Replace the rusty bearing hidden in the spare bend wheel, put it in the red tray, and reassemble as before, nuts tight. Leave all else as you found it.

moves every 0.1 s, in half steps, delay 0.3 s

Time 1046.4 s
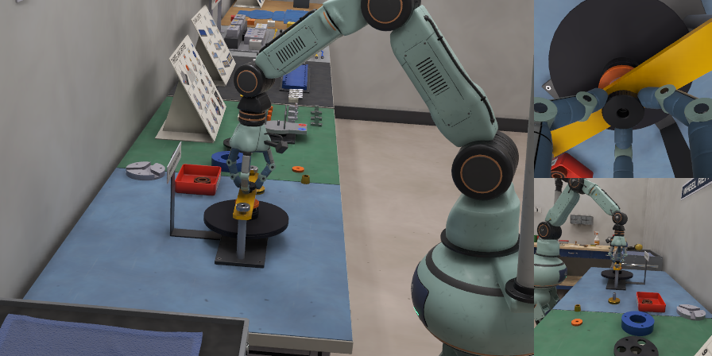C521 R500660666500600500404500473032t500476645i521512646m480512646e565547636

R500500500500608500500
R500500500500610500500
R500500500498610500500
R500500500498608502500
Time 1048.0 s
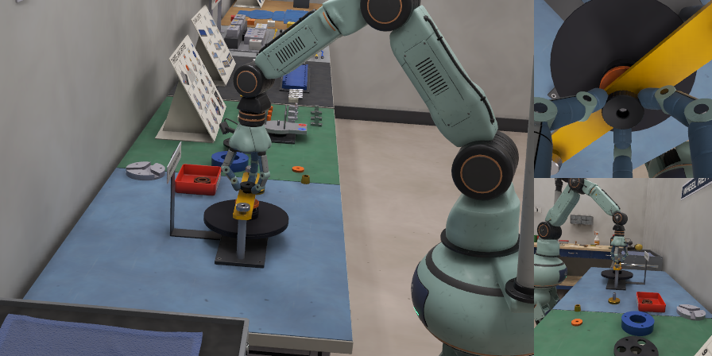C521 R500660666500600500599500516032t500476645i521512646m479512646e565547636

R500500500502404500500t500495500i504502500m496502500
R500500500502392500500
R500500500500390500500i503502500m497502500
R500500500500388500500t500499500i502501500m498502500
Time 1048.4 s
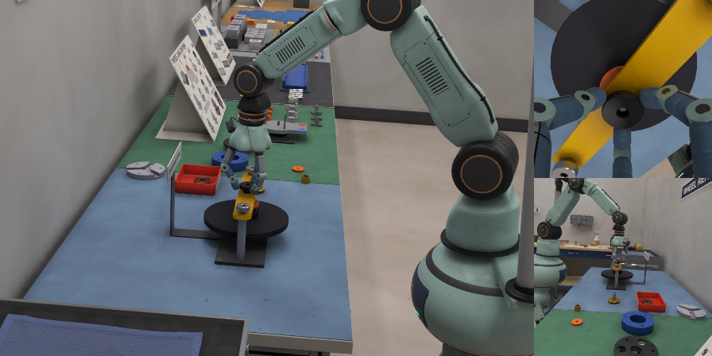C521 R500660666500600500599500515036t500474646i522513646m477512646e565547636

R500500500500388500500t500499500i502501500
R500500500500388500500
R500500500500388500500t500499500
R500500500502390500500
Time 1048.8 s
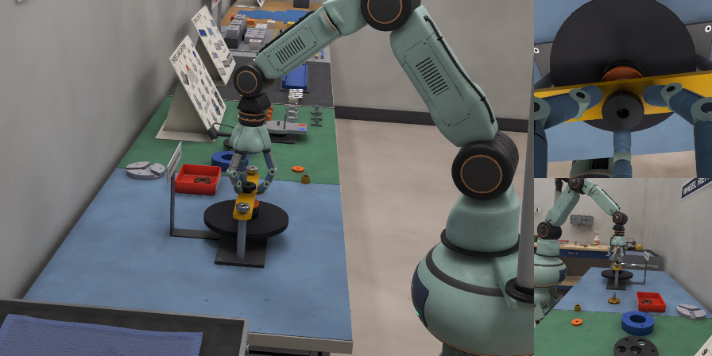C521 R500660666500600500556500583044t500470646i526515646m473514646e565547636

R500500500502388500500
R500500500500390500500
R500500500500390500500
R500500500500390500500t500499500
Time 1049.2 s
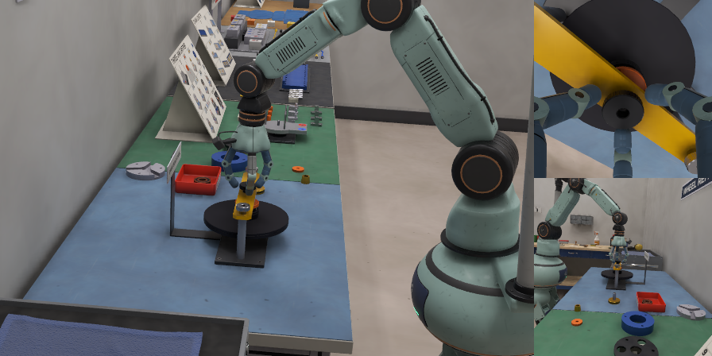C521 R500660666500600500476500597046t500469646i527516646m473515646e565547636

R500500500502388500500
R500500500502388500500
R500500500502390498500
R500500500500390498500
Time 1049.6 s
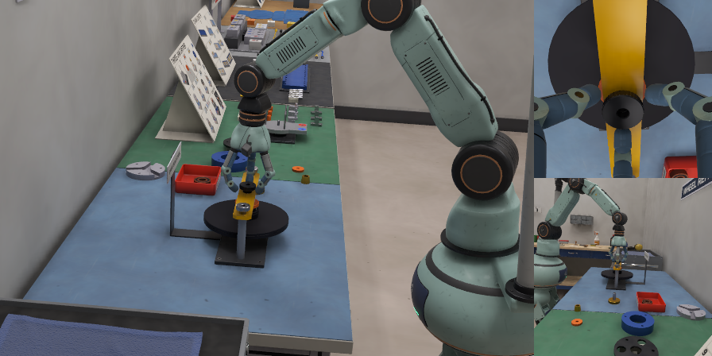C521 R500660666500600500413500549047t500469646i527516646m473515646e565547636

R500500500500390500500
R500500502500390500500
R500500500502388500500
R500500500502388500500
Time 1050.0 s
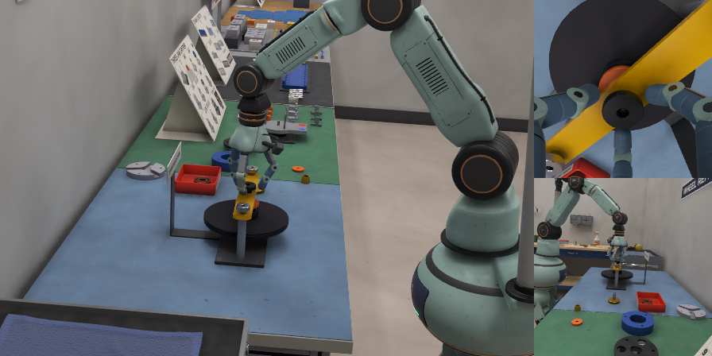C521 R500660666500600500405500468047t500468646i527516646m473515646e565547636

R500500500500390500500t500504500i496498500m504498500
R500500500500390500500t500509500
R500500500502388500500t500503501
R500500500502390500500t500503500i496498500m503498500
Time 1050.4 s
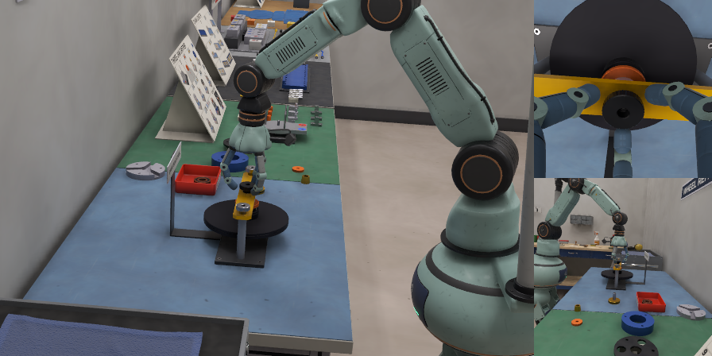C521 R500660666500600500461500408047t500468646i527516646m473515646e565547636

R500500500500394500500t500503500i496498500m503498500
R500500500500420500500t500502499i498498499
R500500500500450500500t500506498i493495497m507496497
R500500500500476500500t500511496i488491494m514493494
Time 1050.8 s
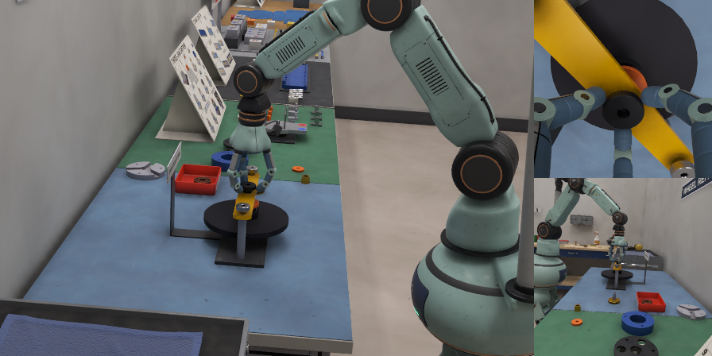C521 R500660666500600500541500409037t500473646i523514646m477513646e565547636

Rt500513495i485490492m516492492
Ri486491493m515493493
hold
hold
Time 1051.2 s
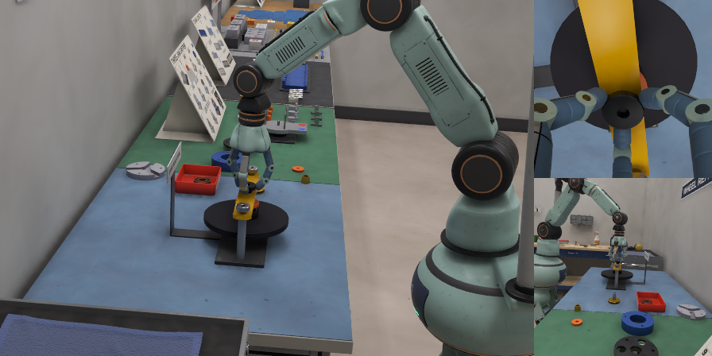C521 R500660666500600500575500434033t500476646i521513646m478512646e565547636

hold
hold
R500498500
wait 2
R500498500500544500500
R500498500500590500500
R500498500500606500500
R500498500500608500500
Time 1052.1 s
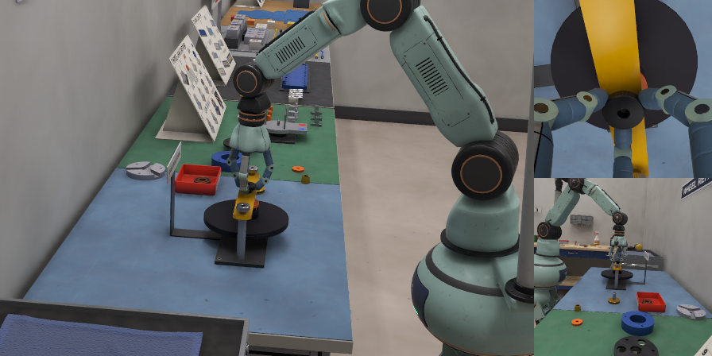C521 R500660666500600500575500434032t500476646i521513646m479512646e565547636

R500498500498608500500i485493493m513491493
R502498500498608500500
R502498500500608500500
R500498500500608500500
